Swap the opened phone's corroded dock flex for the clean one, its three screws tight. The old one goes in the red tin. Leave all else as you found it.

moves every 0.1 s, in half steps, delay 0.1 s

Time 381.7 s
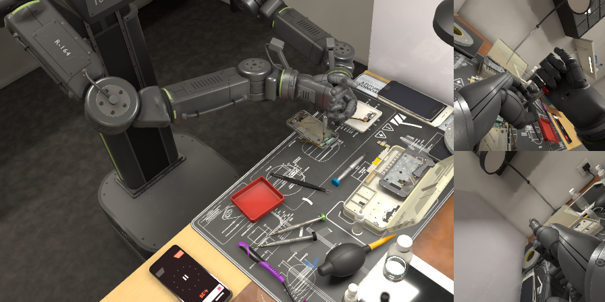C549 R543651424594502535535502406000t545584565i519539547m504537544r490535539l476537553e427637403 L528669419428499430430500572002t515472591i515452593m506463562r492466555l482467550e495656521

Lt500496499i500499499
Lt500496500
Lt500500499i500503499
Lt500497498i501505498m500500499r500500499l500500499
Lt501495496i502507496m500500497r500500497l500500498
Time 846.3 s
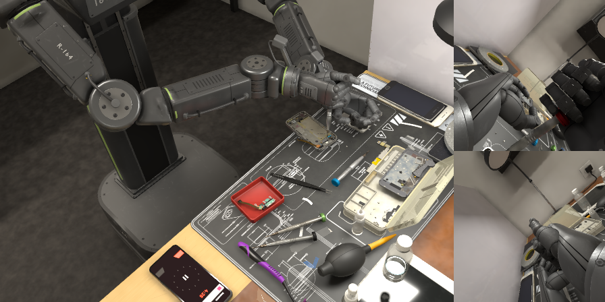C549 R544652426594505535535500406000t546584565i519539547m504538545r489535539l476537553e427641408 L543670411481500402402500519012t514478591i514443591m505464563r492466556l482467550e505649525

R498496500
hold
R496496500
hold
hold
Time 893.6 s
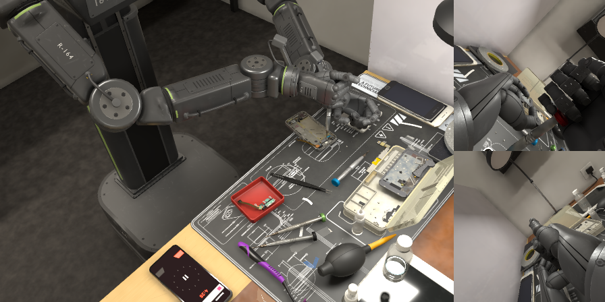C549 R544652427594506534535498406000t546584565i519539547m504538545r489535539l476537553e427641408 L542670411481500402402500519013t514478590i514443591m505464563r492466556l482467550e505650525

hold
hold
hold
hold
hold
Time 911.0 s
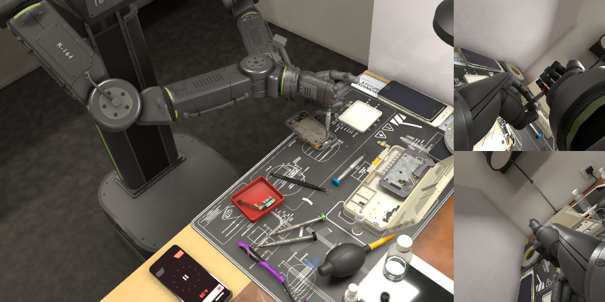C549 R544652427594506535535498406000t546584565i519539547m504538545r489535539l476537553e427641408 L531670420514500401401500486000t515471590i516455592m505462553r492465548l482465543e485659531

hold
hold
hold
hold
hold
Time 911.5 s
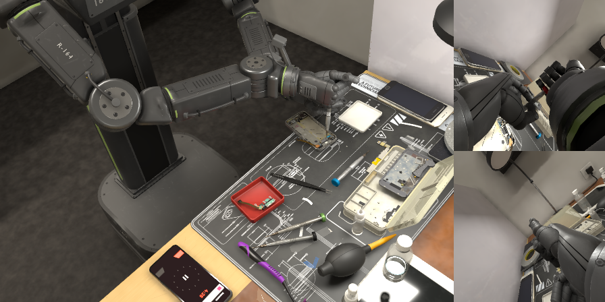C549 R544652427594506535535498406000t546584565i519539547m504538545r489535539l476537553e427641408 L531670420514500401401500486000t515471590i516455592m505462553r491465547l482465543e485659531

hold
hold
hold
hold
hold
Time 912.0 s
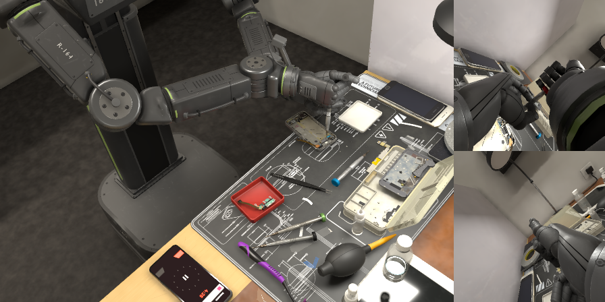C549 R544652427594506535535498406000t546584565i519539547m504538545r489535539l476537553e427641408 L531670420514500401401500486000t515471590i516455592m505462553r491465547l482465543e485659531

hold
hold
L498500498500514500500
L500502498500528500500
L500502498500540500500
L500500500500544500500
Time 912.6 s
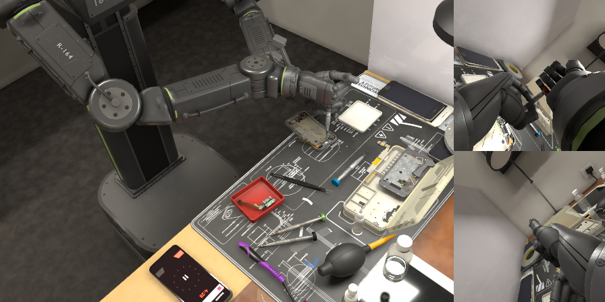C549 R544652427594506535535498406000t546584565i519539547m504538545r489535539l476537553e427641408 L531670420507500400400500493000t515471590i516455592m505462553r491465547l482465543e487658532

L500500498500546500500
L498500498500546500500
L498502496502544500500
L498502498502542500500
L500502500502530500500
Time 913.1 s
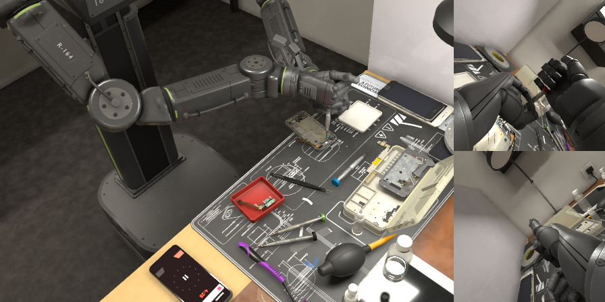C549 R544652427594506535535498406000t546584565i519539547m504538545r489535539l476537553e427641407 L530670419472499404404500528000t515470589i516455591m505462553r491465547l482465543e506646535

hold
hold
hold
hold
hold
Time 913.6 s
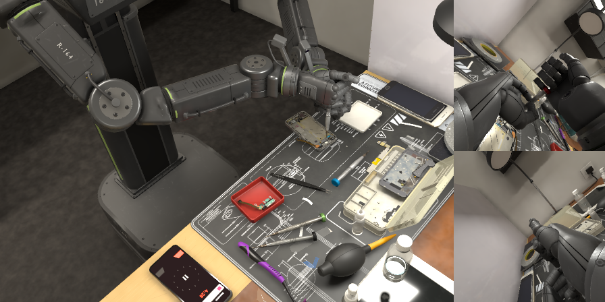C549 R544652427594506535535498406000t546584565i519539547m504538545r489535539l476537553e427641408 L530670420462500407407500538000t515471590i516454592m505462553r491465547l482465543e511642535

hold
hold
hold
L496500498500514500500
L496500496500528500500
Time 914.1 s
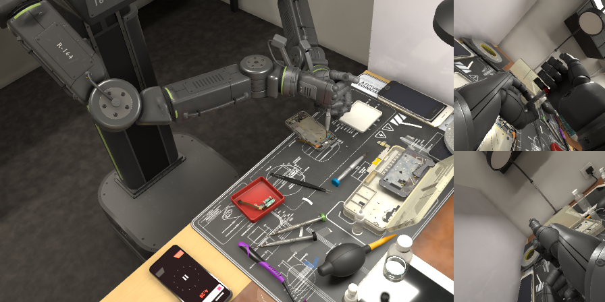C549 R544652427594506535535498406000t546584565i519539547m504538545r489535539l476537553e427641408 L530670420462500407407500538000t515471590i516454592m505462553r491465547l482465543e511642535

L498500496500540500500
L500500496500544500500
L498500498500544500500t499495498i502508496r500499500
L498500498500544500500
L498500498500546500500
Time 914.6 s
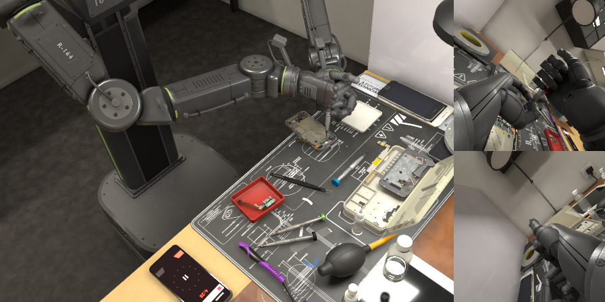C549 R544652427594506535535498406000t546584565i519539547m504538545r489535539l476537553e427641408 L530670420440499420420501560000t515470590i517455592m505462553r491464547l482465543e522632528

L496498496502544500500
L496496498502532500500
hold
hold
hold
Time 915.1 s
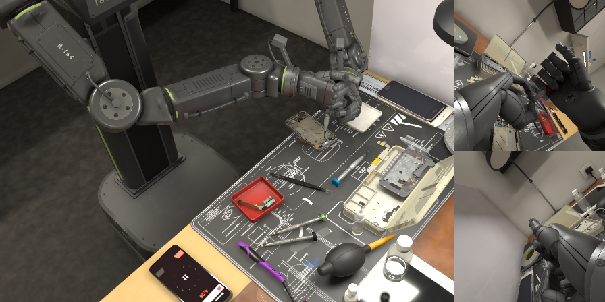C549 R544652427594506534534498406000t546584565i519539547m504538545r489535539l476536553e427641408 L529670420421500439439500579000t515471590i520455592m505462553r491464547l482465543e526626518

hold
Lt501493497
hold
hold
Lt500497499i497506497
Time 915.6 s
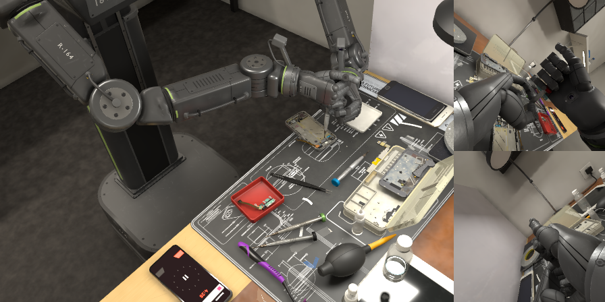C549 R544652427594506534534498406000t546584565i519539547m504538545r489535539l476536553e427641408 L529670420421500439439500579000t515471590i520455592m505462553r491464547l482465543e526626518

Lt499500500i500501500
Lt500501500i501499500
Lt500502500i502498500
Li501497500
Lt500503500i501496500
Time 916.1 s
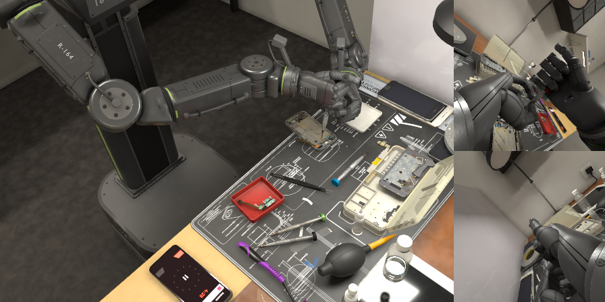C549 R544652427594506534535498406000t546584565i519539547m504538545r489535539l476536553e427641408 L529670420421500439439500579002t515473590i521454592m505462553r491464547l482465543e526626518

Lt500508501i499489500m500501504r500500503l500500502
Lt499506501i496490500m500500505r500502505l500502504
Lt500503500i495493500m500500505r500501503l501502505
Lt500499499m500500505r500502505l500501503
Li497500499m500500504r500501504
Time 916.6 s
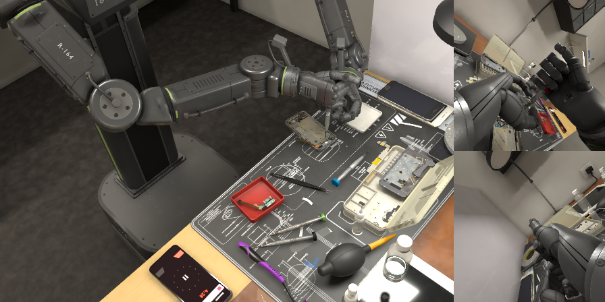C549 R544652427594506534535498406000t546584565i519539547m504538545r489535539l476536553e427641408 L529670420421500439439500579014t514479591i517443592m505463558r491465551l482466547e526626518

Lm500501504r500501503l500500501
Lr500500502l500500501
Li499500500
R496496500 L503496506500492498500l500500501
R496492500 L510492517500476498500
L517490524500462500500
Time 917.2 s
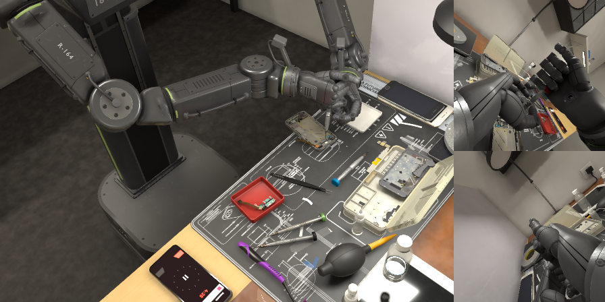C549 R544652427594506534535498406000t546584565i519539547m504538545r489535539l476536553e427641408 L529670420422500438438500578012t514478590i514443592m505464562r491466555l481466549e526626519

R498492500 L523492524500454500500
L530494513500452500500
L538498500500452500500
L543498489500452500500
L542500483500452500500
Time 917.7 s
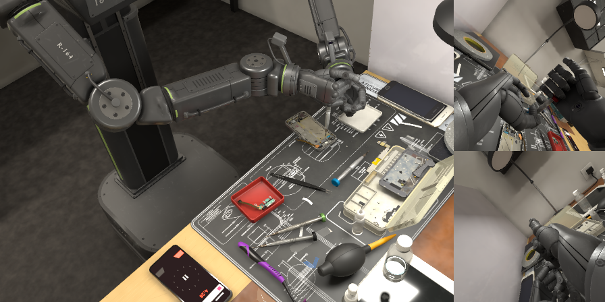C549 R544651427594506535535498406000t546584565i519539547m504538545r489535539l476536553e427641407 L536669423445500417417500555012t514478590i514443592m505464562r491466556l481466549e522630530

L532498476500452500500e445568498
L515498470500450500500e424584489
L500502462500458500500e421584475
L491506455e437566459
L489506457e463540458
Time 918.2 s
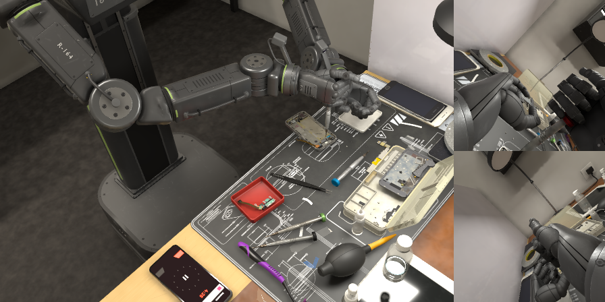C549 R544651427594506534535498406000t546584565i519539547m504538545r489535539l476536553e427641407 L543669417476500403403501524012t514478590i514443592m505464562r491466556l481466549e510644530

Le484518470
L494500487
hold
hold
hold
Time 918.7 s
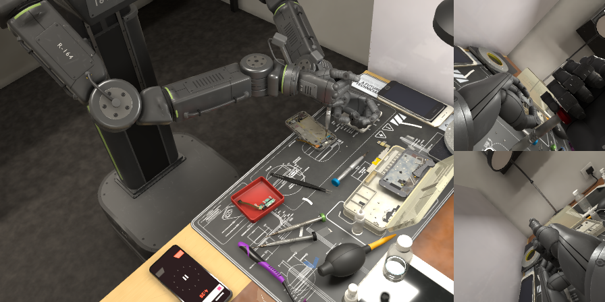C549 R544651427594506534535498406000t546584565i519539547m504538545r489535539l476536553e427641407 L542670411480500402402500520012t514478590i514443592m505464562r491466556l481466549e506649525

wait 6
R496500498500500498500
R494500499502500496500
hold
R496500498
hold
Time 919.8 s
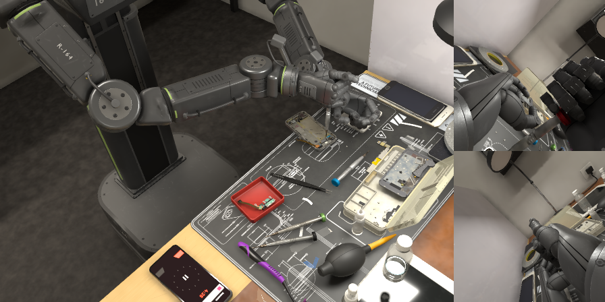C549 R544651427594504535535498406000t546584565i519539547m504538545r489535539l476536553e427641408 L542670411481500402402500519012t514478590i514443592m505464562r491466556l481466549e505649525

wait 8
R498498500
hold
hold
R498498500
hold
hold
hold
hold
hold
hold
hold
R496500500
R496502500
hold
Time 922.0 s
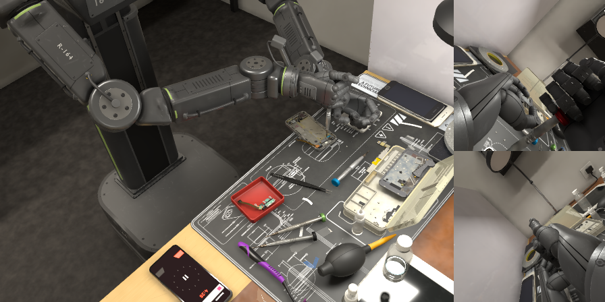C549 R544651427594504535535498406000t546584565i519539547m504538545r489535539l476536553e427641408 L542670411481500402402500519012t514478590i514443592m505464562r491466556l481466549e506649525

R498498500
hold
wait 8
L502496520
L507496540500498500500
L507496560500492500500
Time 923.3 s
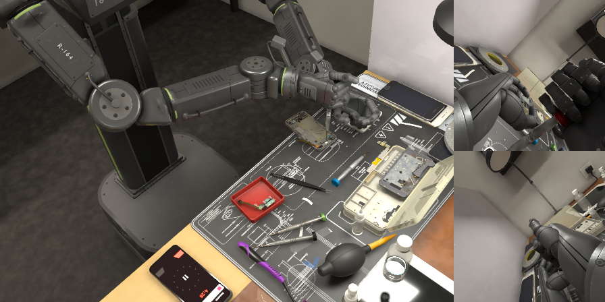C549 R544651427594504534535498406000t546584565i519539547m504538545r489535539l476536553e427641408 L542670412481500402402500519012t514478590i514443592m505464562r491466556l481466549e506649526

L497496565498484500500
L479496559498480500500e453520550
L457496545498478500500e442528539
L441496527500476500500e436532525
L433498512500476500500e435534509
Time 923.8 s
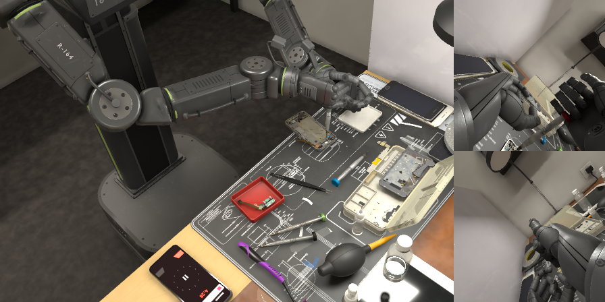C549 R544651427594504535535498406000t546584565i519539547m504538545r489535539l476536553e427641408 L541669424491500400400500509012t514478590i514443592m505464562r491466556l481466549e499651537

L441498495500476500500
L456498481500478500500
R498500500 L475498473500482500500
L487498471500488500500
L497498478
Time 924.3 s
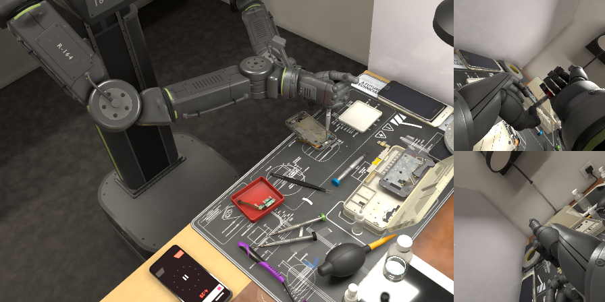C549 R544651427594504534535498406000t546584565i519539547m504538545r489535539l476536553e427641408 L531669422509500400400500491012t514478590i514443592m505464562r491466556l481466549e487658533

L500498486
hold
hold
hold
hold
hold
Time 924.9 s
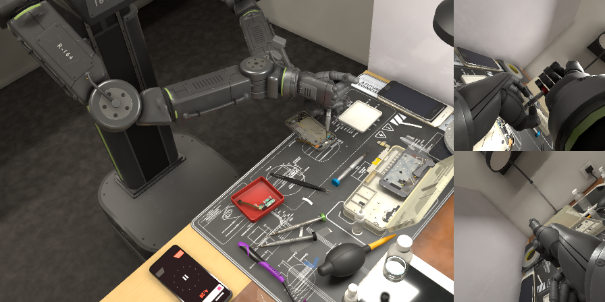C549 R544652427594504534535498406000t546584565i519539547m504538545r489535539l476537553e427641408 L531669420510500401401500490012t514478590i514443592m505464562r491466556l481466549e487659531

hold
hold
hold
R498500500
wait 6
L498500500t500495500i500505500l501501501
hold
Li501505500
Li501505500
Li501505500
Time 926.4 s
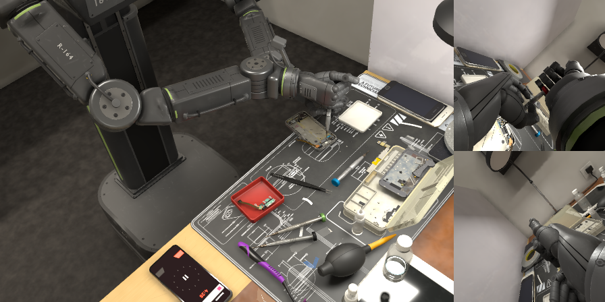C549 R544652427594504535535498406000t546584565i519539547m504538545r489535539l476537553e427641408 L531669420510500401401500490005t514473590i515448592m505464562r491466556l482467550e487659531

Lt500499500i500505500
Lt500498500i500505500
Lt500497501i500505500
Lt500496500i501505499
Lt500500499i500501499
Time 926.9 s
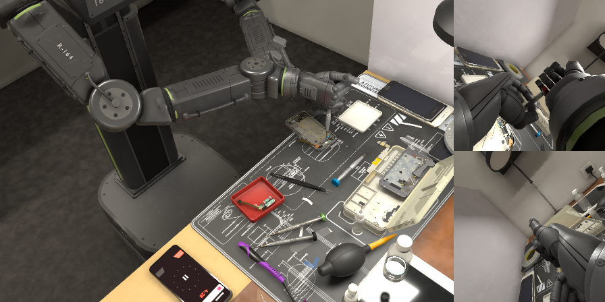C549 R544652427594504534535498406000t546584565i519539547m504538545r489535539l476537553e427641408 L531669420510500401401500490000t514471591i515454593m505464562r491466556l482467550e487659531

Lt501498498i501503497m500500499r500500499l500500499
Lt501495497i501506496m500500498r500500497l500500498
Lt501494497i501507496m500500497l501500498
Lm500500497l501500498
Lt501493497m500500497r500500498l501499498
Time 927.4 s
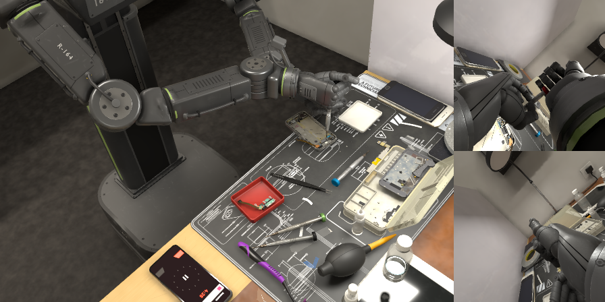C549 R544652427594504534535498406000t546584565i519539547m504538545r489535539l476537553e427641408 L531669420510500401401500490000t515471590i516455592m506464560r492466553l482467548e487659531

Lm500500497r500500498
Lr500500498l500500498
Lm500500497r500500498l500500498
hold
L498500498m500500497r500500498l500500498
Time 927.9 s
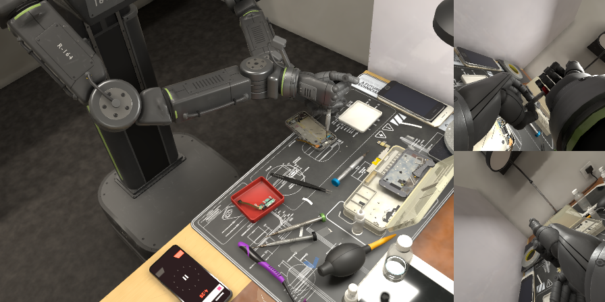C549 R544652427594504534535498406000t546584565i519539547m504538545r489535539l476537553e427641408 L531669420510500401401500490000t515471590i516455592m506464556r492466551l482467545e487659531

hold
hold
Lm500499499r500499498l500499499
L498500500
hold
hold
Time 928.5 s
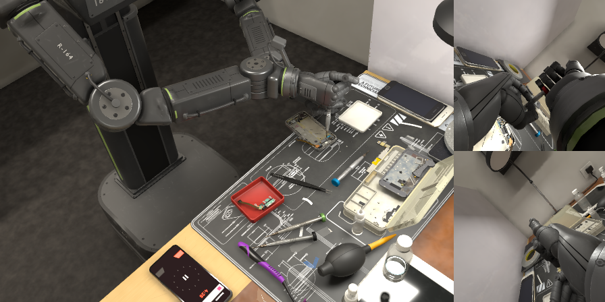C549 R544652427594504535535498406000t546584565i519539547m504538545r489535539l476537553e427641408 L531670420510500401401500490000t515471590i516455592m506463553r492466548l482466543e487659531

hold
L498502500
hold
hold
hold
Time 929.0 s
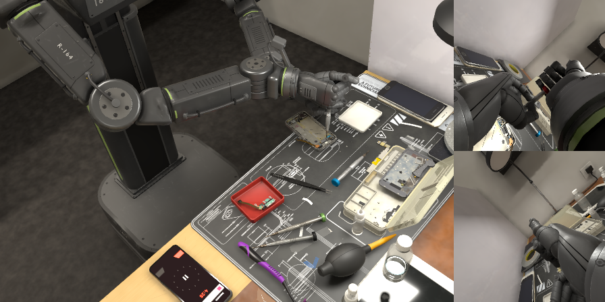C549 R544652427594504535535498406000t546584565i519539547m504538545r489535539l476537553e427641408 L531670420510500401401500490000t515471590i516455592m506463553r492466548l482466543e487659531

hold
hold
hold
hold
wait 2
L500500498498512498500
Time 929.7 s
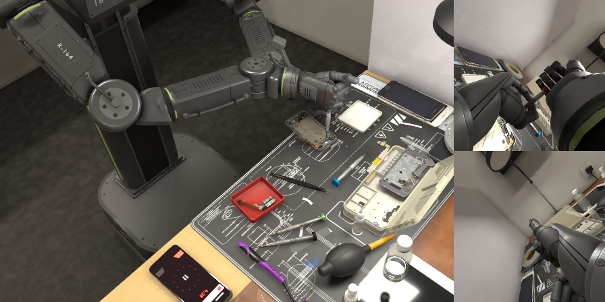C549 R544652427594504535535498406000t546584565i519539547m504538545r489535539l476537553e427641408 L531670420510500401401500490000t516470590i516455592m506463553r492466548l482466543e486659531

L500500498498526498500
L500500498500536500500t499494497m500499500r500499499l500499500
L500500500500538500500
L500500498500540500500
L500500498500538500500
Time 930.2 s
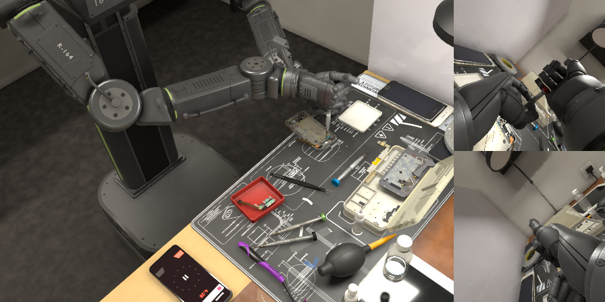C549 R544652427594504535535498406000t546584565i519539547m504538545r489535539l476537553e427641408 L531670419493499400400500507000t515470590i516455592m506462553r492465547l482465543e493656534

L500500500502526500500
L498500500502514500500
hold
hold
hold
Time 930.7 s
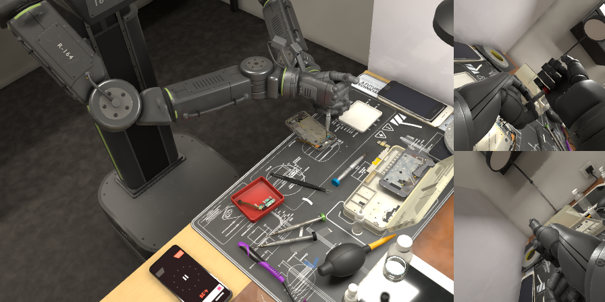C549 R544652427594504535535498406000t546584565i519539547m504538545r489535539l476537553e427641408 L531670419476500403403500524000t515470590i516455592m506462553r492465547l482465543e502650536

hold
hold
hold
hold
hold
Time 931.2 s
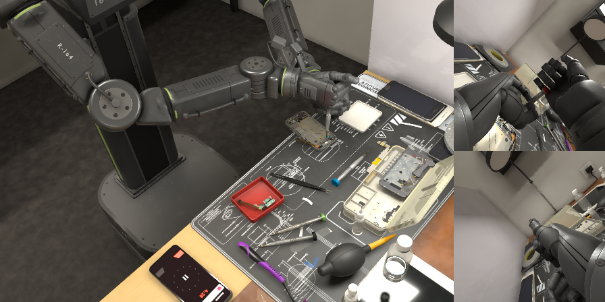C549 R544652427594504535535498406000t546584565i519539547m504538545r489535539l476537553e427641408 L531670419475500403403500525000t515470590i516455592m506462553r492465547l482465543e502650536

hold
L498500498500514500500
L498500498500528500500
L500500498500538500500
L500500498500542500500
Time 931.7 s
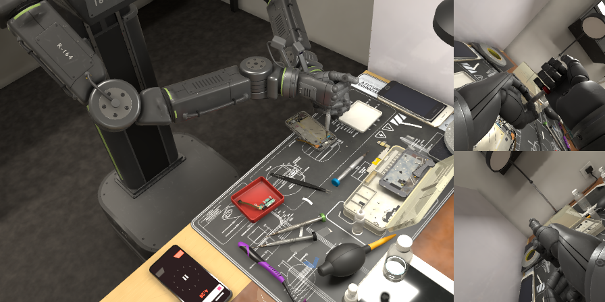C549 R544652427594504534535498406000t546584565i519539547m504538545r489535539l476537553e427641408 L530670419469500405405500531000t515470590i516455591m506462553r492465547l482465543e507646535

L500500498500544500500
L500500498502542500500
L498500500502530500500
L498500500
hold
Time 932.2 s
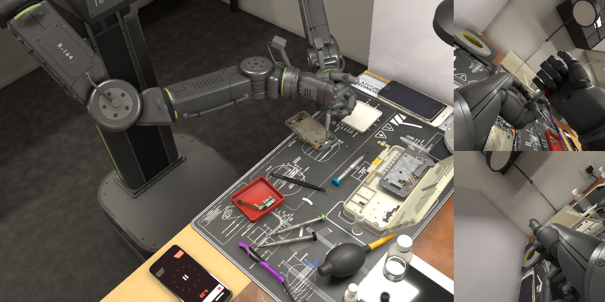C549 R544652427594504535535498406000t546584565i519539547m504538545r489535539l476537553e427641408 L530670419443500418418500557000t515470590i516455591m506462553r492465547l482465543e521633529

hold
hold
hold
hold
hold
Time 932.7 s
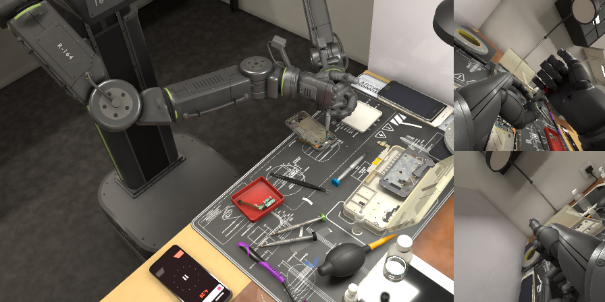C549 R544652427594504534535498406000t546584565i519539547m504538545r489535539l476537553e427641408 L530670420441500419419500559000t515470590i516455592m506462553r492465547l482465543e522632528

Lt500497499i501504499
Lt501500500i500501500
Lt500501500i500499500
Lt500502500i500498500
Lt499503500i499497500
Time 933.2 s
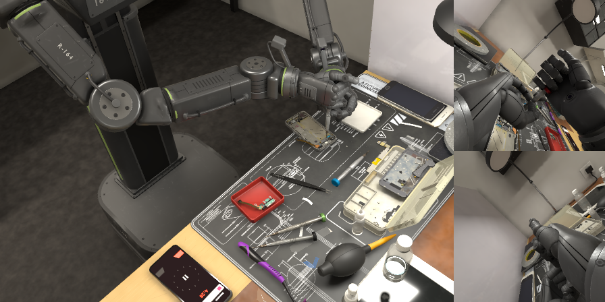C549 R544652427594504534535498406000t546584565i519539547m504538545r489535539l476537553e427641408 L530670420441500419419500559001t516471590i516454592m506462553r492465547l482465543e522632528

Lt500503500i500497500
Lt499507500i498489499m500501503r500500502l500501502
Lt499505500i499491499m500502506r500501503
Lm500502506r500501506l501502505
Li500499500m500500506l500501502
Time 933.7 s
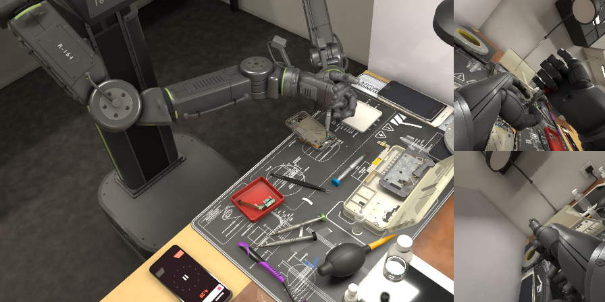C549 R544652427594504534535498406000t546584565i519539547m504538545r489535539l476537553e427641408 L530670419441500419419500559011t515477590i514445591m506463555r492465548l481466544e522632528

Ll501502503
Lm500500503r500500502l500501502
Lr500500502
hold
R496496500 L501496506500496500500r500500502l500500501
R496488500 L504492520500486500500
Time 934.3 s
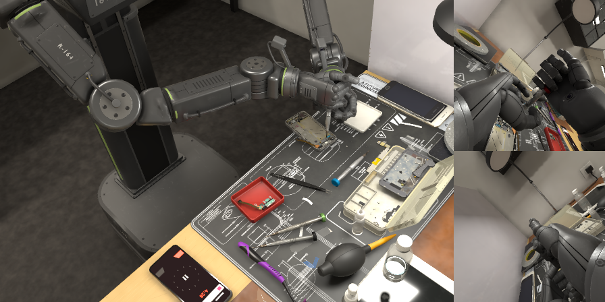C549 R544652427594504534535498406000t546584565i519539547m504538545r489535539l476537553e427641408 L530670419441500419419500559012t514478590i514444591m506464562r492466554l482468549e522632528

R496486500 L511490527500478500500
L519492528500472500500
L530494517500470500500
R498496498 L540498501500470500500
L547498489500470500500
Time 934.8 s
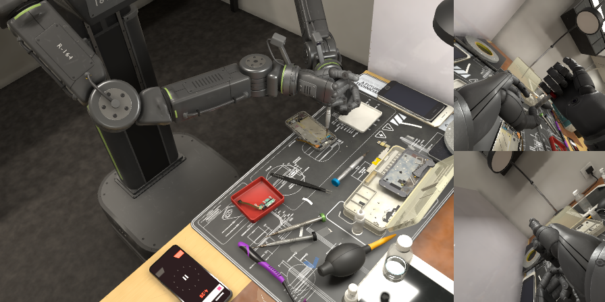C549 R544650427594504535535498406000t546584565i519539547m504538545r489535539l476537553e427641408 L534669424454500411411500546012t514478590i514444591m506464562r492466556l482468550e518634535

R498498498 L546498481500470500500
L535498474500470500500
L518498464500470500500
L501500456500476500500e447558460
L490498449500484500500e458546452
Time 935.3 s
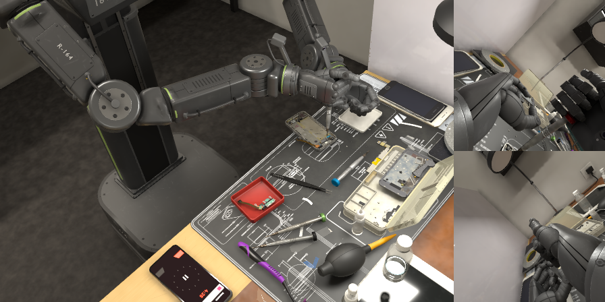C549 R544650427594504534535498406000t546584565i519539547m504538545r489535539l476537553e427641407 L543669419474500403403500526012t514478590i514444591m506464562r492466556l482468550e511643532

L487498453
hold
L494498487
hold
hold
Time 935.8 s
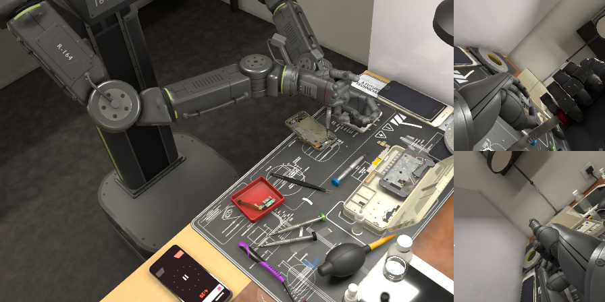C549 R544650427594504534535498406000t546584565i519539547m504538545r489535539l476537553e427641408 L542669411481500402402500519012t514478590i514444591m506464562r492466556l482468550e505650525

hold
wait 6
R487500493 L487502495
R479502488 L479506490
R474504487 L475506489
R479506490 L479502490
